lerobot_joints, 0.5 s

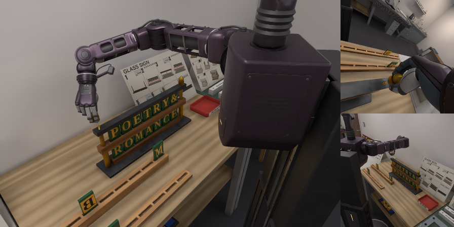R joints 87 41 -98 73 128 -70 -81, 524 -139 261, 1 1 -100, -21 98 1, 19, tips 12 20 105, 20 52 105, 6 52 105, -8 34 51, -17 34 46. Torso joints 851. Base. Camera 187 470 729, 10 -81 -58, -99 -12 -1
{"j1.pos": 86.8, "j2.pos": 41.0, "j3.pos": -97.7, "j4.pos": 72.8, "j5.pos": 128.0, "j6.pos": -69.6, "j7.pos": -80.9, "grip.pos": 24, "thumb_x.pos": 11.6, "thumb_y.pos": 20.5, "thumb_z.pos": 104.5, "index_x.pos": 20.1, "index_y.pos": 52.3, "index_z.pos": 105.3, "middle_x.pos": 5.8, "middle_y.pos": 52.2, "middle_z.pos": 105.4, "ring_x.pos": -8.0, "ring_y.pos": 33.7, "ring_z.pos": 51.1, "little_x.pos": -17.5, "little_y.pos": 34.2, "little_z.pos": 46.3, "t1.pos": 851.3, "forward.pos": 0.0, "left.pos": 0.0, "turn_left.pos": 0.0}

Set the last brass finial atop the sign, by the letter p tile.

{"j1.pos": 85.3, "j2.pos": 40.3, "j3.pos": -97.5, "j4.pos": 71.4, "j5.pos": 127.5, "j6.pos": -70.3, "j7.pos": -83.2, "grip.pos": 5, "thumb_x.pos": 13.2, "thumb_y.pos": 33.5, "thumb_z.pos": 101.5, "index_x.pos": 18.8, "index_y.pos": 45.4, "index_z.pos": 103.2, "middle_x.pos": 5.5, "middle_y.pos": 46.5, "middle_z.pos": 103.1, "ring_x.pos": -8.1, "ring_y.pos": 33.7, "ring_z.pos": 51.3, "little_x.pos": -17.1, "little_y.pos": 34.2, "little_z.pos": 46.3, "t1.pos": 851.4, "forward.pos": -0.1, "left.pos": -0.1, "turn_left.pos": 0.0}
